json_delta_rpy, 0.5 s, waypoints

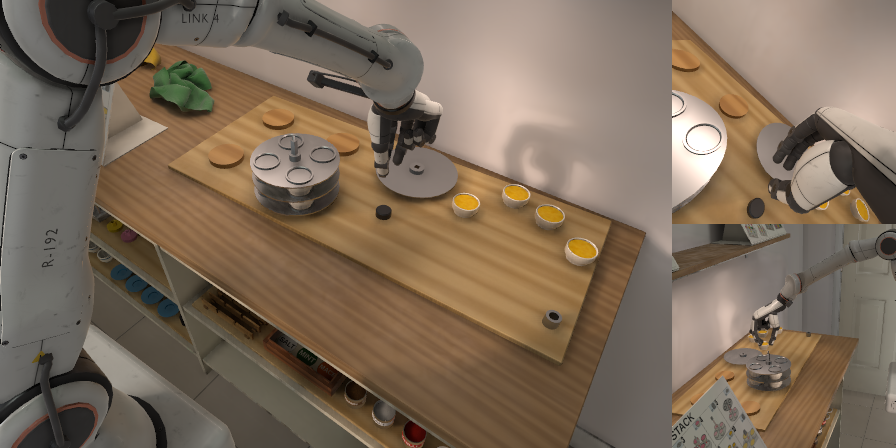R 717 -34 970, 0 0 -100, 99 15 0, 24, tips 22 44 177, 34 89 178, 9 89 178, -14 58 93, -31 56 83. Base. Camera 55 -348 1514, 60 39 -70, 55 -83 1

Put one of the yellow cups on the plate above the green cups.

{"arm": {"position": {"x": 67.2, "y": -150.9, "z": -45.2}, "rotation": {"roll": -0.4, "pitch": -0.4, "yaw": 1.9}, "grip": 0.17, "thumb": {"thumb_x": 0.2, "thumb_y": 0.7, "thumb_z": 0.0}, "index": {"index_x": 0.0, "index_y": 0.6, "index_z": 0.1}, "middle": {"middle_x": 0.0, "middle_y": 0.1, "middle_z": 0.0}, "ring": {"ring_x": 0.0, "ring_y": -1.0, "ring_z": 1.0}, "little": {"little_x": 1.0, "little_y": -1.0, "little_z": 1.0}}, "base": {"forward": 0.0, "left": 0.1, "turn_left": 0.0}}
